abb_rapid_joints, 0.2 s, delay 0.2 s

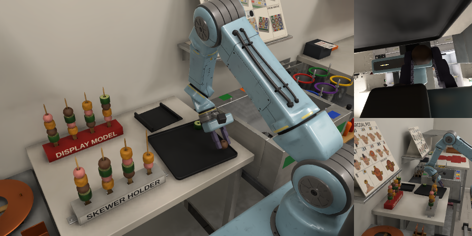R joints -4 51 -16 108 -13 74 -36, 427 -62 48, -64 1 -77, -1 -100 0, 28. Torso joints 575. Base. Camera -94 481 669, 67 -47 -57, -57 -82 0
MoveAbsJ [-4.4,51.2,-16.3,107.5,-13.5,73.9,-36.3], vmax, fine, tool0;
g_MoveTo 28.0;
Set_torso [575.1];
Set_base [0.0,0.0,0.0];

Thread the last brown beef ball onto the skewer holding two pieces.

MoveAbsJ [-9.4,44.2,-15.1,104.7,-17.6,86.6,-35.4], vmax, fine, tool0;
g_MoveTo 25.1;
